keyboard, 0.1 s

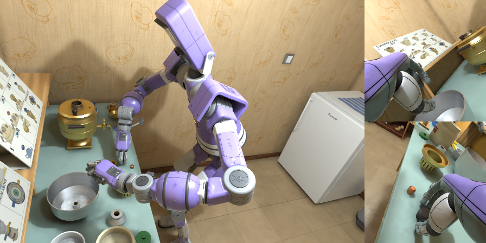R -148 887 925, 0 100 0, 3 0 -100, 37, tips 15 21 124, 24 73 125, 6 73 125, -10 40 66. L -197 708 630, -58 77 28, 69 64 -34, 34, tips 15 -23 124, 24 -71 125, 6 -71 125, -10 -40 66. Base. Camera 909, 9 56 83, 99 -16 0

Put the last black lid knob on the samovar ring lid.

R> x9 thumb 0 1 0 index 0 -1 0 middle 0 -2 0 L> x1
